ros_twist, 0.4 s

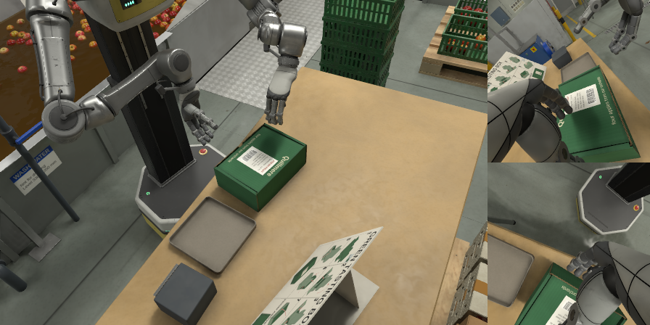R 502 -114 1006, 85 0 -53, -53 0 -85, 96, tips 10 -5 134, 25 107 136, 6 107 135, -12 107 131. L 591 106 993, 1 -1 -100, -36 93 -1, 70, tips 12 -8 134, 25 -94 135, 7 -94 135, -11 -94 132. Base. Camera 1226 -573 1812, -52 41 -75, 70 70 -10

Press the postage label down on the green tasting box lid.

right_twist: {linear: {x: 0.000, y: 0.001, z: 0.000}, angular: {x: 0.00, y: 0.00, z: 0.00}}
right_gripper: {position: 0.095}
right_thumb: {thumb_x: 0.000, thumb_y: 0.000, thumb_z: 0.000}
right_index: {index_x: 0.000, index_y: 0.000, index_z: 0.000}
right_middle: {middle_x: 0.000, middle_y: 0.000, middle_z: 0.000}
right_ring: {ring_x: 0.000, ring_y: 0.000, ring_z: 0.000}
left_twist: {linear: {x: 0.026, y: 0.169, z: 0.064}, angular: {x: -0.25, y: -0.10, z: 0.15}}
left_gripper: {position: 0.070}
left_thumb: {thumb_x: 0.000, thumb_y: 0.000, thumb_z: 0.000}
left_index: {index_x: 0.000, index_y: 0.000, index_z: 0.000}
left_middle: {middle_x: 0.000, middle_y: 0.000, middle_z: 0.000}
left_ring: {ring_x: 0.000, ring_y: 0.000, ring_z: 0.000}
cmd_vel: {linear: {x: 0.000, y: 0.000}, angular: {z: 0.000}}
